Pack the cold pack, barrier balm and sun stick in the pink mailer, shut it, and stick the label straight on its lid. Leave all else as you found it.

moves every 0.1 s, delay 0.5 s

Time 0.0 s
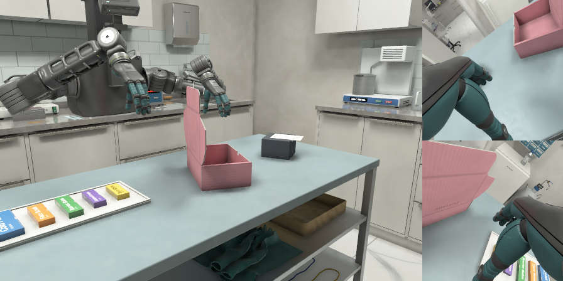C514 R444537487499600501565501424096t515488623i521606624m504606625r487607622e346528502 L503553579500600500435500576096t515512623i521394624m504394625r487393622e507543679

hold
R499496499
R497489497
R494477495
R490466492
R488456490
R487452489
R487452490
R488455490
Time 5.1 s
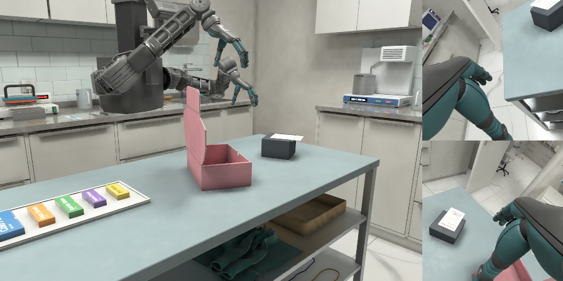C514 R518505540505599514587503450096t515488623i521606624m504606625r487607622e425512525 L541553654500600500411500546096t515512623i521394624m504394625r487393622e508543748

R511508519530511497500e494514496
R511506519533512498500e494513496
R511503519536512499500e493513496
R511501517539513501500e492514496
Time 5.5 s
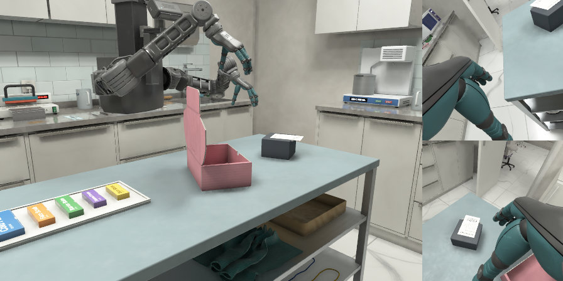C514 R524510548516589543582513444096t515488623i521606624m504606625r487607622e423517524 L542553654500600500411500546096t515512623i521394624m504394625r487393622e508543748

R510496517542514502500e492513496
R511490518546513503500e493513497
R511482518550512504500e495512498
R512471517554511504500e496511499
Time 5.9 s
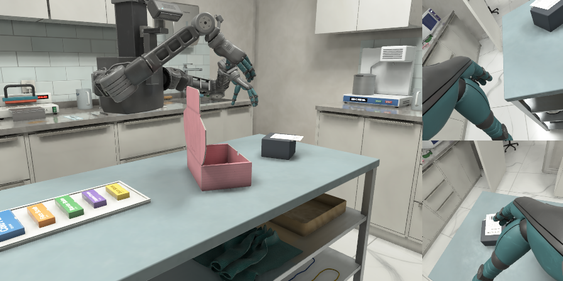C514 R528511556526567569575532441096t515488623i521606624m504606625r487607622e421521523 L541553654500600500411500546096t515512623i521394624m504394625r487393622e508543748

R512464514555510504500e496508499
R511460509556508504500e499506500
R510460501556507505500e499504500
R510463493558506507500e501506501
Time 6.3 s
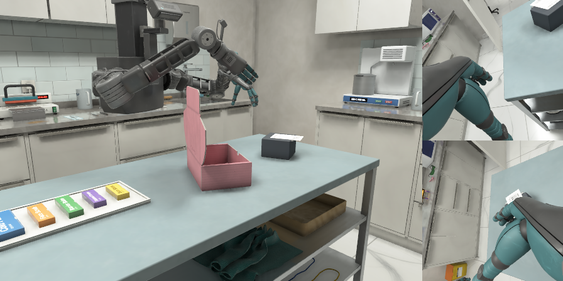C514 R534507565542512590562568461096t515488623i521606624m504606625r487607622e417527521 L541553654500600500411500546096t515512623i521394624m504394625r487393622e508543748

R510469485559505509500e501506501
R511478478560504510500e501505501
R511487473559504511500
R512496471558504511500
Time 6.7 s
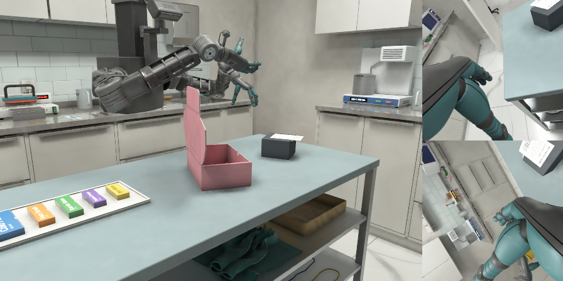C514 R539490569555451568555582515096t515488623i521606624m504606625r487607622e417530521 L541553654500600500411500546096t515512623i521394624m504394625r487393622e508543748

R511501472556504510500
R510503477552505508500
R508502484545507507500
R507502492539508507500
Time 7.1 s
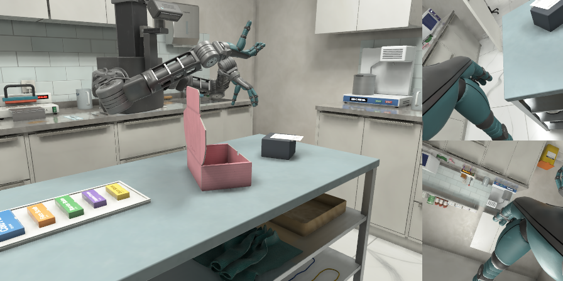C514 R543478562565426517549558565096t515488623i521606624m504606625r487607622e417531521 L541553654500600500411500546096t515512623i521394624m504394625r487393622e508543748

R504502498534509508500
R502507500532510509500e513485506
R500515499534510510500e512484506
R499525495539511511500e511486505
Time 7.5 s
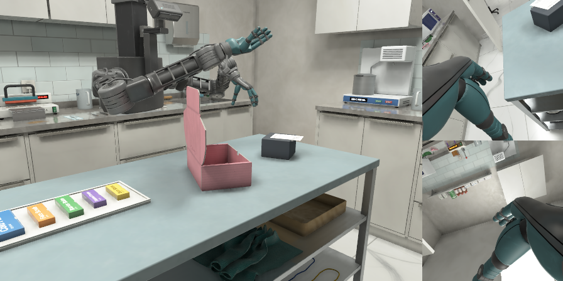C514 R548478549574447459549502587096t515488623i521606624m504606625r487607622e419531522 L541553654500600500411500546096t515512623i521394624m504394625r487393622e508543748

R496534490544512512500e508486505 Le500499499
R493541487547513511500e504488503
R490540486546515508500e501489501
R488539487543516506500e501490501
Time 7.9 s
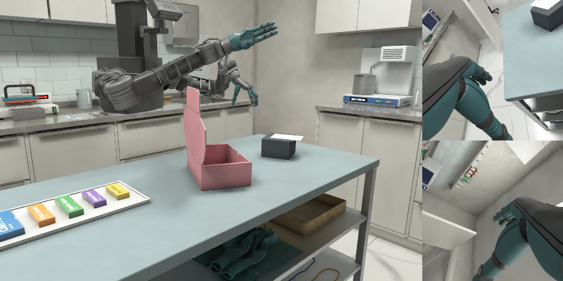C514 R550481546571484432561467572096t515488623i521606624m504606625r487607622e425527525 L542553654500600500411500546096t515512623i521394624m504394625r487393622e508543748

R486535489540518505500e499491500
R483535489537519505500e498495499
R480532489534520506500e498494499
R477534487531521507500e495497497
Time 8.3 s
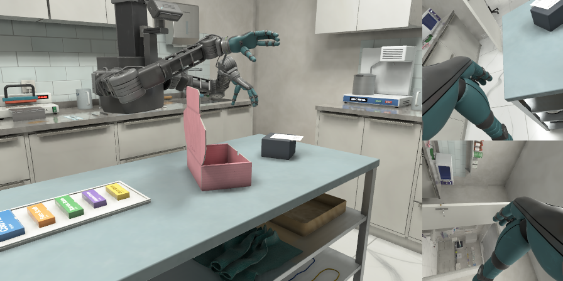C514 R548496542558538428577446533096t515488623i521606624m504606625r487607622e428521526 L542553654500600500411500546096t515512623i521394624m504394625r487393622e508543748

R473534486529522508500e493498496
R470533485526522509500e489499494
R469531484522520509500e487500493
R470528485519517509500e487502493
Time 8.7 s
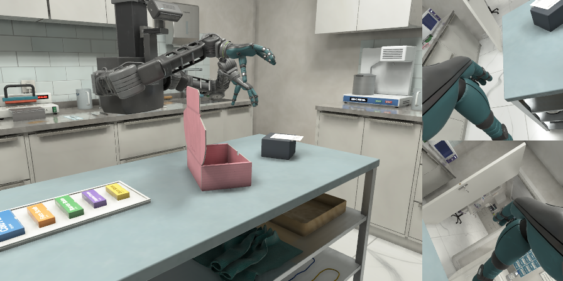C514 R542513538538578450583448481096t515488623i521606624m504606625r487607622e427518526 L541553654500600500411500546096t515512623i521394624m504394625r487393622e508543748

R472525486516514509500e487503493
R474521488514512509500e488504494
R477517490511510508500e489501495
R480515491509509506500
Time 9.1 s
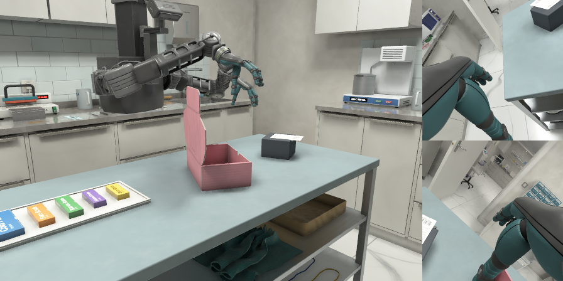C514 R530527534517596479575474439096t515488623i521606624m504606625r487607622e424518524 L541554654500600500411500546096t515512623i521394624m504394625r487393622e508543748

R483510493507507505500
R487508495506505504500
R493505498504503503500
R497502499
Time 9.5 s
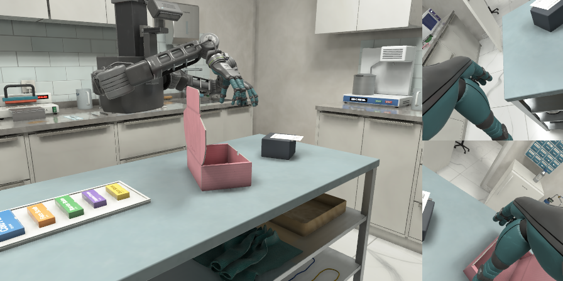C514 R518538529502600500561499421096t515488623i521606624m504606625r487607622e419519522 L541553654500600500411500546096t515512623i521394624m504394625r487393622e508543748

hold
R500500500
hold
hold
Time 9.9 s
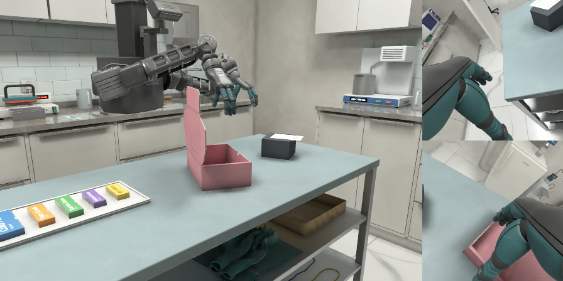C514 R510543526495599512552513416096t515488623i521606624m504606625r487607622e415520520 L541553654500600500411500546096t515512623i521394624m504394625r487393622e508543748

R499506499500502500500t500511501i500489501m500488500r500488500
R498514497501505501500
R497525494502509502500t500513501i500487501m500488500r500489500
R496533492502512502500t500512500i500489500m500488500r500489500e498509499
R496537491502514502500t500512500i500489500m500488500r500488500
R496536491502514502500t500512500i500490500m500488500r500488500
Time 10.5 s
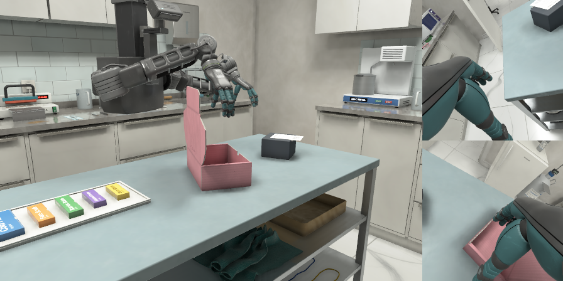C514 R510543526494599513551514415096t515488623i521605624m504606625r487606622e415520520 L541553654500600500411500546096t515512623i521394624m504394625r487393622e508543748

R497529493502511501500t500511500i500489500m500488500r500488500
R498520495502508501500t500511500i500489500m500489500r500489500
R499510497i500495500m500495500r500495500
Rt500502500i500496500m500496500r500496500
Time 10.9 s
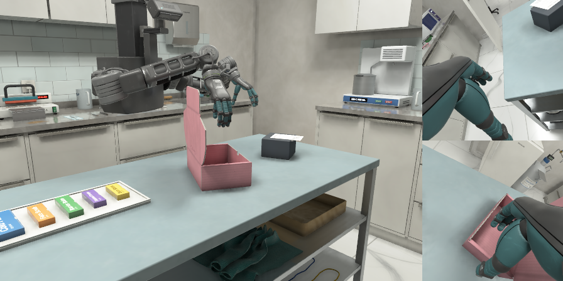C514 R508554524494598516539517409069t515505625i521588626m504589625r488590622e414523520 L542553654500600500411500546096t515512623i521394624m504394625r487393622e508543748

Rt500498500m500499500
Rt500505499i500494499m500497499
R500501500t500501500i500499500m500499500
R500508501t500508499i500496499m500497500
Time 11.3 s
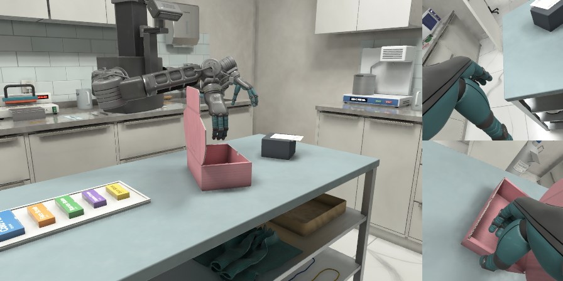C514 R507565522495598520525521405042t515518625i521575626m504575625r488575622e414527520 L541554654500600500411500546096t515512623i521394624m504394625r487393622e508543748

R500516502t500504500i500496500m500495500r500494500
R500522502t500510500i500495500m500495500r500489500
R500524501t500503500m500495500r500495500
R501521500t500503500i500496500m500495500r500495500
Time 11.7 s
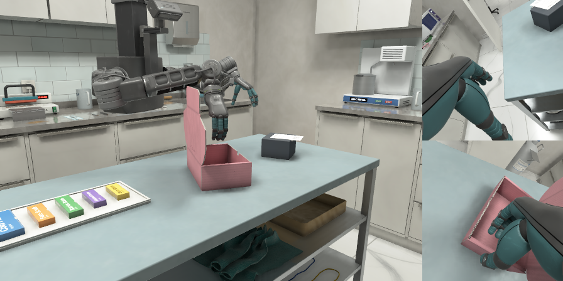C514 R507565522495598520525521405035t515521624i521571625m504572625r488573622e414528520 L541553654500600500411500546096t515512623i521394624m504394625r487393622e508543748

R500518500t500503500i500496500m500495500
R501510500t500504499i500498499m500500499
Rt500502500i500498500m500498500
R500500500t500504499i500497499m500498500
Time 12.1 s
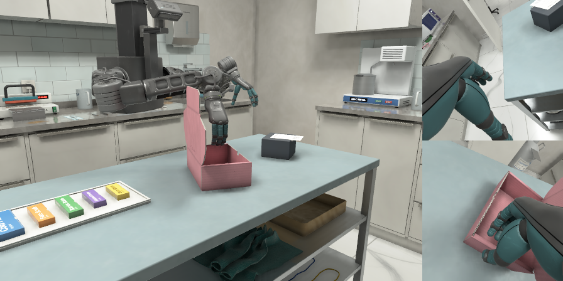C514 R507572522495598520525521405024t515528624i521567625m504567625r488566622e414530520 L541553654500600500411500546096t515512623i521394624m504394625r487393622e508543748

Rt500501501i500498501m500497501r500495500
Rt500502500i500497500m500496500r500494500
Rt500502501i500497501m500495500r500494500
Rt500503500i500495500m500495500r500494500
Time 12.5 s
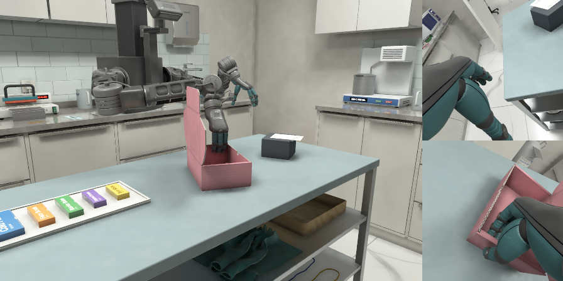C514 R507578522495598520525521405016t515532624i521563625m504563625r488563622e413533520 L541553654500600500411500546096t515512623i521394624m504394625r487393622e508543748

Rt500503500i500495500m500495500r500494499
Rt500499500i500494500m500500499r500499499
Rt500504499i500498499m500499499r500498499
Rt501513496i500495497m500497498
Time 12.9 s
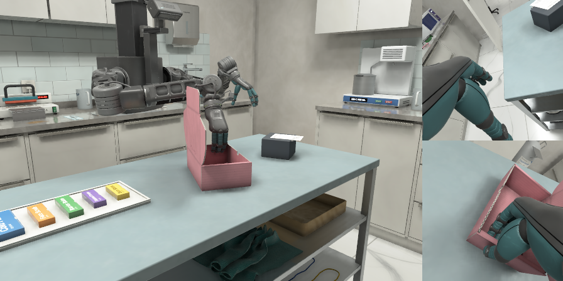C514 R507578522495598520525521405011t515534624i521560625m504560625r488558622e413533520 L541553654500600500411500546096t515512623i521394624m504394625r487393622e508543748

Rt502521493i499492496m500494498r500498499
Rt502522492i499490496r501497499
hold
Rt501519493i500489496m501494498
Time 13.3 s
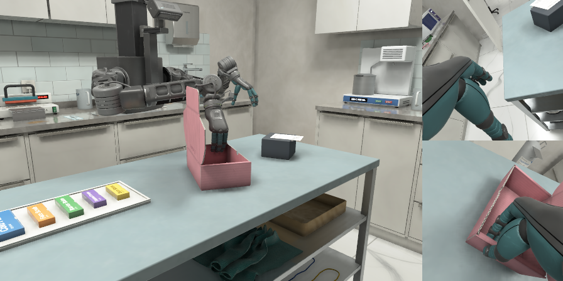C514 R507578522495598520525521405009t515532625i521556626m504557625r487555622e413533520 L541553654500600500411500546096t515512623i521394624m504394625r487393622e508543748

hold
hold
R497500501500497500500
R493500502500493500500e491496496
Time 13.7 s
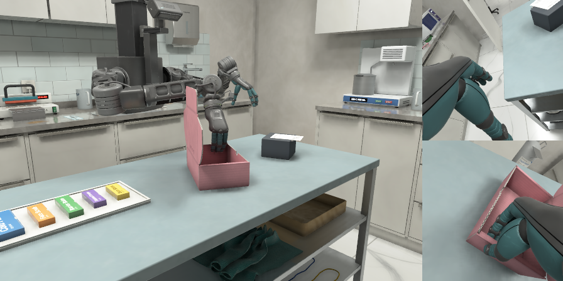C514 R507578522495598520525521405005t516536624i521556625m504556625r487555622e413533520 L541553654500600500411500546096t515512623i521394624m504394625r487393622e508543748

R487500504500488500500
R483499505500484500500
R480499505500481500500
R480500505500480500500
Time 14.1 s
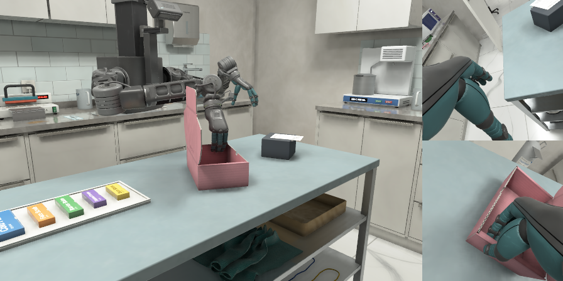C514 R507578522495598520525521405005t516535624i522556625m505555625r488554622e413533520 L541553654500600500411500546096t515512623i521394624m504394625r487393622e508543748

R479500504500480500500
R479500504501480500500
R480500502501479500500
R480500501500479501500
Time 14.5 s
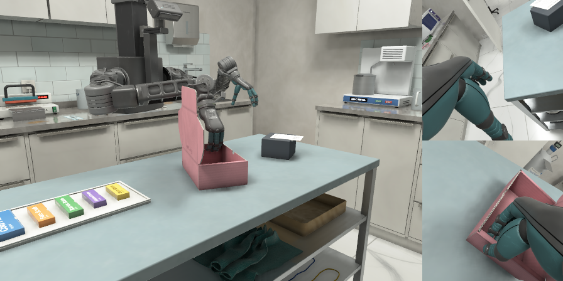C514 R501577524491598518545520413005t517535624i522556625m505555625r488553621e404532517 L541553654500600500411500546096t515512623i521394624m504394625r487393622e508543748

R481500500500479501500
R481500500501480500500
R481500498501480500500
R481500497500480500500
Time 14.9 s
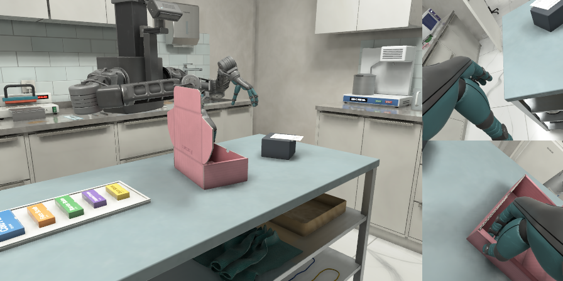C514 R493578525487598515565520427005t517535624i522556626m505554625r488552621e395532515 L541553654500600500411500546096t515512623i521394624m504394625r487393622e508543748

R481500496500479500500
R482500495500479501500t498519493r500499500
R482500494500479501500
R482500493500480500500
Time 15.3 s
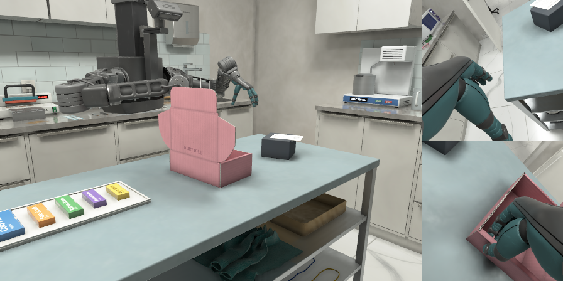C514 R485578525483598511583520449005t517535624i522556626m505554625r488552621e384531514 L542553654500600500411500546096t515512623i521394624m504394625r487393622e508543748

R483500492500480500500
R484500491500479501500
R486500490500479501500
R487500489500479500500
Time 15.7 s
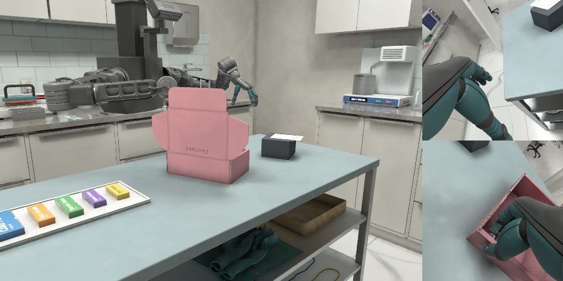C514 R477577523480598505595521475005t517535624i522556626m505554625r488552621e374529515 L541553654500600500411500546096t515512623i521394624m504394625r487393622e508543748

R488501489501480500500
R490500489500479501500
R492500488500479501500
R493500487500479500500
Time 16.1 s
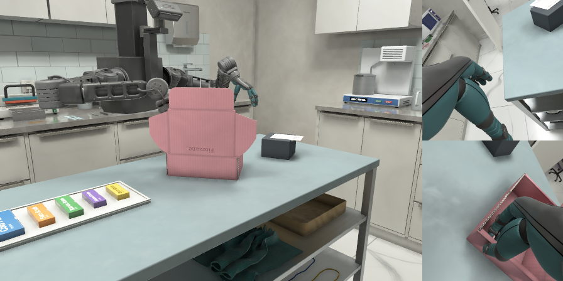C514 R470577519479598498598521506005t517535624i522556626m505554625r488551621e366527516 L541553654500600500411500546096t515512623i521394624m504394625r487393622e508543748

R494500487500480500500t497519492r500499500
R495500488500480501500
R497500488500479501500e511499497
R499500488500479500500
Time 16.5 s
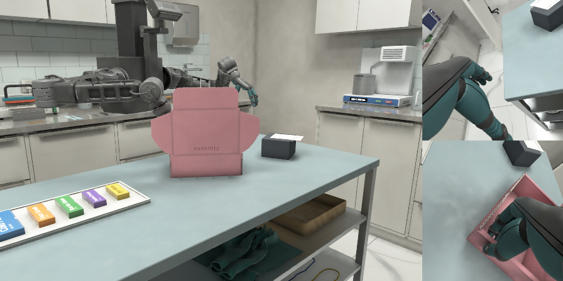C514 R466577515480598493593521531005t517535624i522556626m505554625r488551621e364527516 L541553654500600500411500546096t515512623i521394624m504394625r487393622e508543748

R501499488499479500500
R502501489499479500500
R503500489499479501500
R504500490500480501500
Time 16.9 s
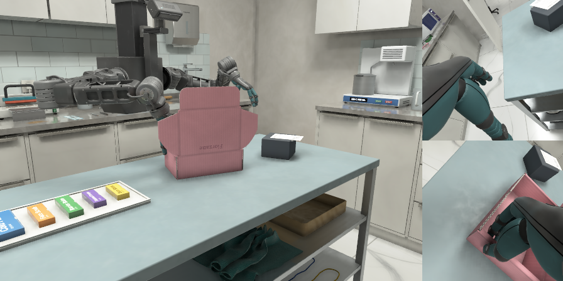C514 R464578509483598488581521556005t517535624i522556626m505554625r488551621e366528516 L541553654500600500411500546096t515512623i521394624m504394625r487393622e508543748

R506499491500480500500
R507500491500480500500
R508500492499479500500t497519493m500496497r500498499
R509500493499479501500
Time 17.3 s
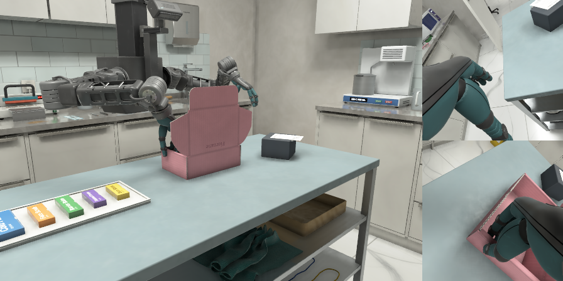C514 R464578504488598483561521577005t517535624i522556626m505554625r488551621e372528515 L541553654500600500411500546096t515512623i521394624m504394625r487393622e508543748

R510500494499479501500
R511500495499480500500
R512500496500480500500
R513500497500480500500e527497502
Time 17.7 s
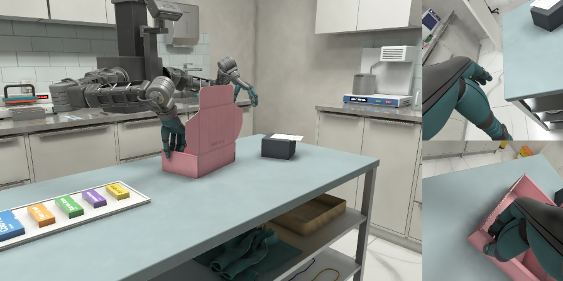C514 R467578500493598481537520591005t517535624i522556626m505554625r488551621e380530514 L541553654500600500411500546096t515512623i521394624m504394625r487393622e508543748

R514500499499479500500
R514499500499480500500
R514500501499481501500
R514500501499482501500
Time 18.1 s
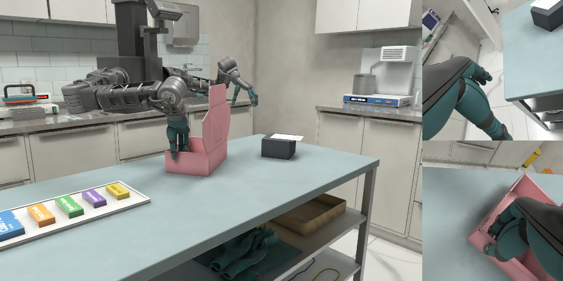C514 R471578498499598479509521597005t517535624i522556625m505554624r488551621e390531514 L542553654500600500411500546096t515512623i521394624m504394625r487393622e508543748

R511500502500485500500t496519493m500496499
R507500501500490500500
R503501501500495500500
hold
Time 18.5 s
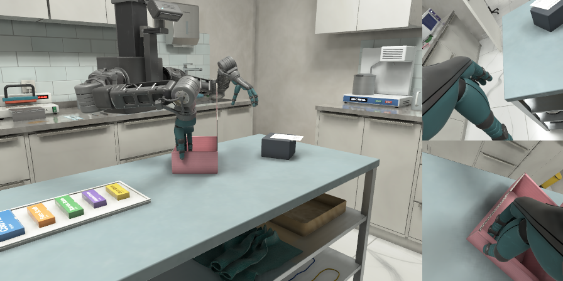C514 R477578498504598480481521596005t517535624i522556625m505554624r488551621e400530516 L541553654500600500411500546096t515512623i521394624m504394625r487393622e508543748

hold
R500500500499500500500
hold
Rt497515495i499491497m500497499
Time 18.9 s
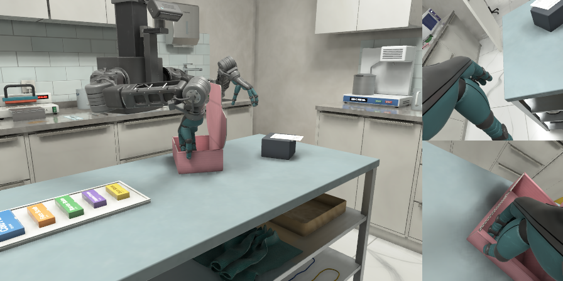C514 R481578498508598481464521591005t516535624i522556625m504554625r488551621e408530518 L542553654500600500411500546096t515512623i521394624m504394625r487393622e508543748

Rt499505499i500497499m500499500r500499500
Rt500499500i500501500m500501500r500501500
Rt500497500i500503500m500503500r500504500
Rt500496500i500505500m500506500r500505500
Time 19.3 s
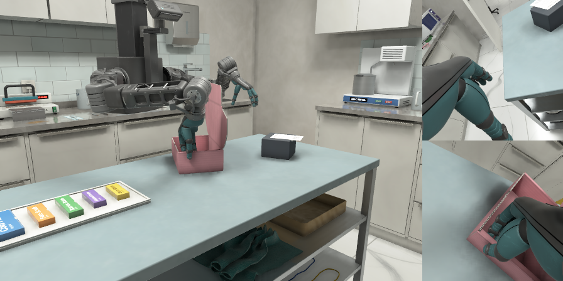C514 R481578498508598481463521591005t516535624i522556625m504554625r488551621e409530518 L541553654500600500411500546096t515512623i521394624m504394625r487393622e508543748

Rt499490499i500512499m500513500r500514500
Rt499493500i500510500r500511500
Rt499496500i499506500r500510500
Rr500506501
hold
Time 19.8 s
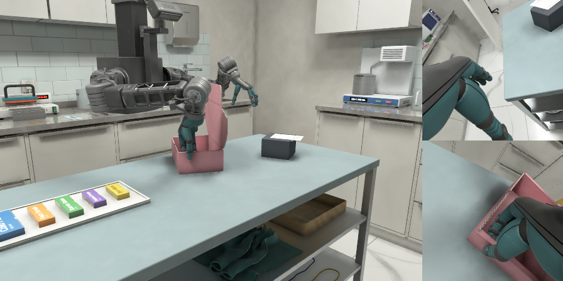C514 R481578498508598480463521591009t517533625i522558626m504555625r488552621e408530518 L541553654500600500411500546096t515512623i521394624m504394625r487393622e508543748

R500498500
R500491500
R500483499500501500500t500495500i500505500m500505501r500506500
R498478495498507501500t500483500i500517500m500517501r500516500
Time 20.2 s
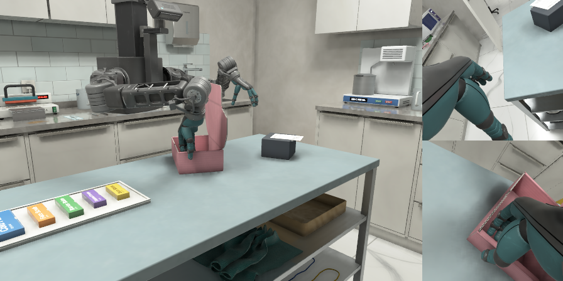C514 R481578498508598480463521591028t516525625i522568625m504567625r488565621e408530518 L541553654500600500411500546096t515512623i521394624m504394625r487393622e508543748

R495478490496513502500t500482500i500518500m500518500
R493482487495517503500r500513500
R493487486495519503500
R492490486495520503500i500502500m500502500r500504500
